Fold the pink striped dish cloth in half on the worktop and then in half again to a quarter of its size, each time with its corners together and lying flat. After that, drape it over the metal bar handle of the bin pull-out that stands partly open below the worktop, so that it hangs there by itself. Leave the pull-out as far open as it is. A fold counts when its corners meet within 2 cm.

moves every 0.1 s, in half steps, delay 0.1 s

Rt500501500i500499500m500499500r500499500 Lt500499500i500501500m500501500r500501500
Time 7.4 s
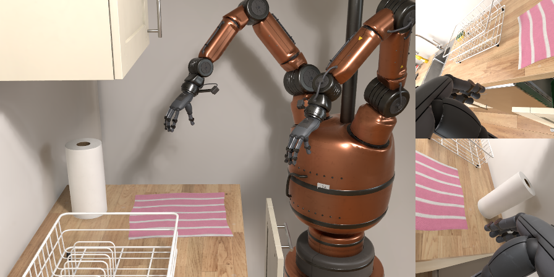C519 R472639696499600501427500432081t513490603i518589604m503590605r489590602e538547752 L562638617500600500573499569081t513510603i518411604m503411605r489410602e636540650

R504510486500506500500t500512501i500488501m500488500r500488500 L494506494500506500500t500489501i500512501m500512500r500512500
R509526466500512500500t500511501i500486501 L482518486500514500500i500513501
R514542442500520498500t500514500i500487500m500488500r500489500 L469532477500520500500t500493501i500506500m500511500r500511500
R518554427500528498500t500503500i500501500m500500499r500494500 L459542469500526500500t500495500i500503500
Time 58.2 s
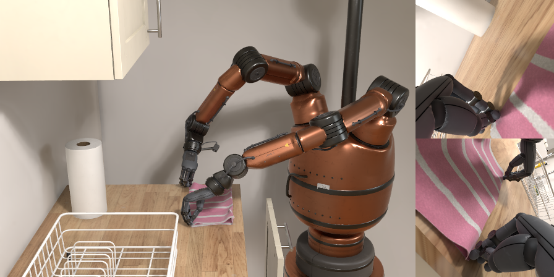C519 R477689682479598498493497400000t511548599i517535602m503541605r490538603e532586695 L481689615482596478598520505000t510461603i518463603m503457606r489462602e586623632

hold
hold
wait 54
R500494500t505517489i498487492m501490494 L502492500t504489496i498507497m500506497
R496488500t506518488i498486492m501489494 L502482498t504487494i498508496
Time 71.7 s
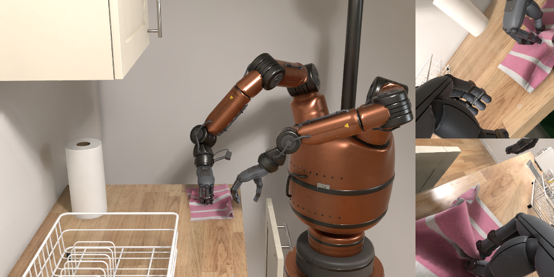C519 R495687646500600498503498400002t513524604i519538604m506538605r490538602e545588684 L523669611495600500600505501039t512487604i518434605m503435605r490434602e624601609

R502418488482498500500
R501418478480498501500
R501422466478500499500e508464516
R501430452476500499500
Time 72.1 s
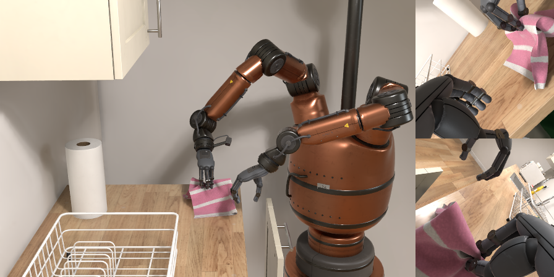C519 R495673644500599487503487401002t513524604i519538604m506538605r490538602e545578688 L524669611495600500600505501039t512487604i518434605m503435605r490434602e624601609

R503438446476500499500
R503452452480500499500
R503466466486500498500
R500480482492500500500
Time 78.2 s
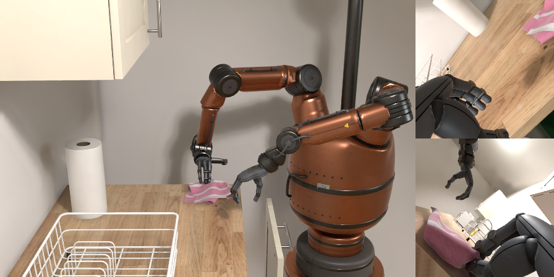C519 R494685680503565424502424435002t513524604i519538604m506539606r490538602e511604718 L523669612495600500600505501039t512486604i518434605m503435605r490434602e624601609

L486504564496500504500t500495500i500505500m500505500r500504500
L486504568496498504500t500495500i500505500m500505500r500505500e476494509
L486504570494498504500t500496500i500505500m500505500r500505500e476508507
L486506568494500504500t500491500i500505500m500505500
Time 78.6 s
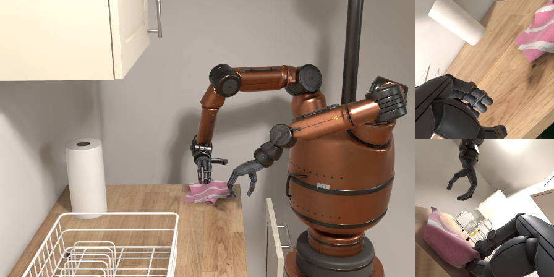C519 R494685680503565424502424435002t513524604i519538604m506539606r490538602e512604718 L520670626492600496600508501029t513481604i518439605m503440605r490440602e620598611

L484506570494500504500t500496500i500505500m500505500r500505500
L484506570494498504500t500492500i500510500m500507500r500505500
L486506568496498504500t500497500i500505500r500505500
L488506564496500504500t500496500i500506500m500506500r500505500
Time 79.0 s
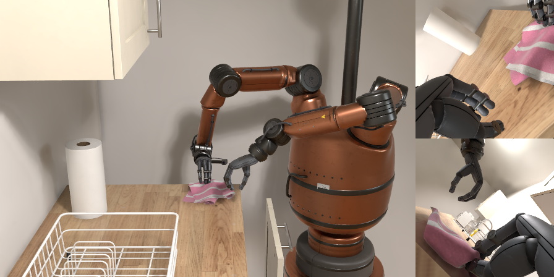C519 R494685680503565424502424435002t513524604i519538604m506539606r490538602e512604718 L517672640489599492599511501014t513474605i518447606m503446606r490446602e614601612

L490508558496500504500t500496500i500506500m500506500r500505500
L491512552t500496500m500506500r500505500
L493514542498500502500t500495500i500507500m500506500r500505500
L497518536t500495500m500506500r500505500
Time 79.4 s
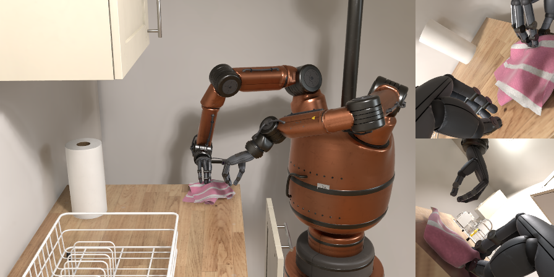C519 R494685680503565424502424435002t513524604i519538604m506539606r490538602e512604718 L515674653487599490599513501003t513469605i518454606m503453606r490452602e608606615

L499518532t500495500i500504499r500505500
L499516526t500498499i500504499m500502499
L500510514t500492497i499506498m500503498
Lt500495498i500502499m500501499
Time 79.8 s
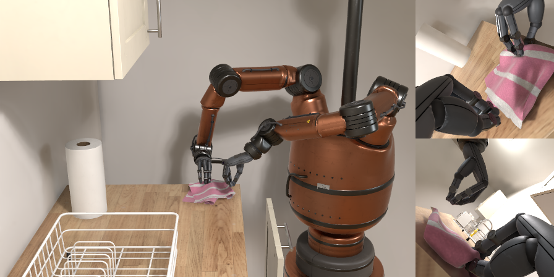C519 R494685680503565424502424435002t513524604i519538604m506539606r490538602e512604718 L515677658487599489599514501000t513467605i518458605m503458606r490457602e604610617

Lt501494499i500502499
Lt501495499
L496500502
L480502501500498502500t501496499
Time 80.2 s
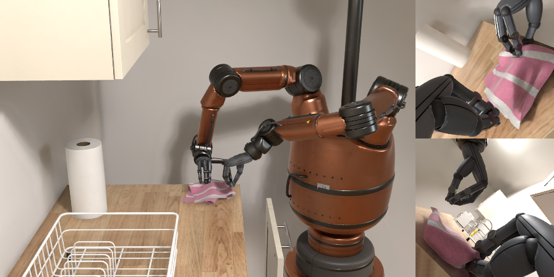C519 R494685680503565424502424435002t513524604i519538604m506539606r490538602e512604718 L515678659487599489599514501000t512466605i518459605m503459605r490458602e603610617

L460506499502496506500
L448510499502496510500i500501500
L444510497502496510500
L442508498502496510500i499500500
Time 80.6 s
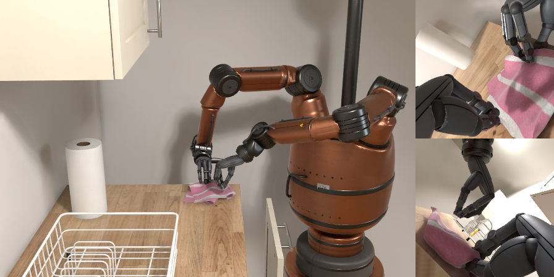C519 R494685680503565424502424435002t513524604i519538604m506539606r490538602e512604718 L507679659483598490598517504000t512467605i518460605m503459605r490458602e599614620

L442508498502496510500i500501500
L444510499502496512500
L446510497502496510500t501496499i500503499
L456516499502496508500
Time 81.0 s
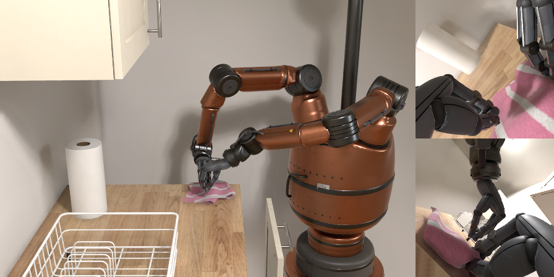C519 R494685680503565424502424435002t513524604i519538604m506539606r490538602e512604718 L493682659475597492596525507000t512465605i518457606m503459605r490458602e593620625

L468522499500498506500
L484526498500498504500
L496526500
L502516500
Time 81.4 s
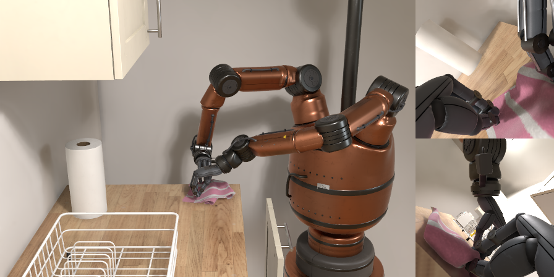C519 R494685680503565424502424435002t513524604i519538604m506539606r490538602e512604718 L486687658472596492595528510000t512465605i518458606m503459605r490458602e589625629

Lt501495498i499505498m500502500r500501500
Lt501489496i499509497m500504499r500504500
Lt502482492i498513494m501506497
Lt503480491i498514494m501506497
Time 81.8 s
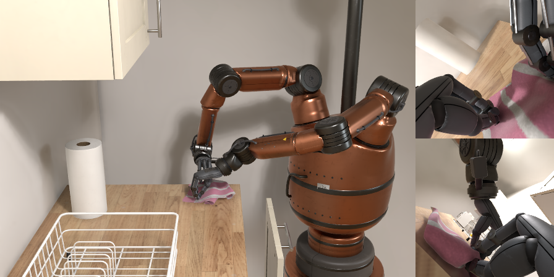C519 R494685680503565424502424435002t513524604i519538604m506539606r490538602e512604718 L487688658472596492595529509000t512465604i518458605m503459605r490459602e589627630

L500500500
L500502502
L500506502
hold
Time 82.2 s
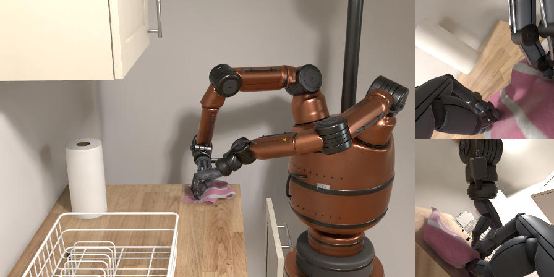C519 R494685680503565424502424435002t513524604i519538604m506539606r490538602e512604718 L487688658472596492595529510000t511461603i518461604m503460605r490462602e589627630

hold
hold
L500504500
L500506500
L502506500
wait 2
R486500498e494504512 L486504498
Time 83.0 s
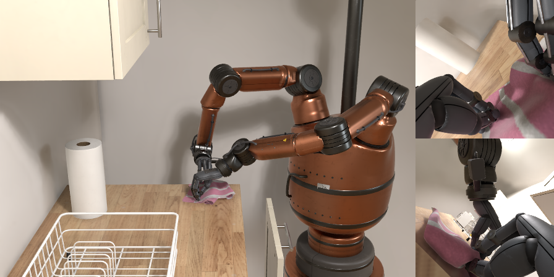C519 R494685680503565424502424435002t513524604i519538604m506539606r490538602e512604718 L487689658472596492595529509000t511460603i518462604m503460605r490462602e589627630

R470500497e489504526 L472502497
R458500497e491506522 L460502497
R456498497e492510516 L456502497
R458498497e494516510 L456502497
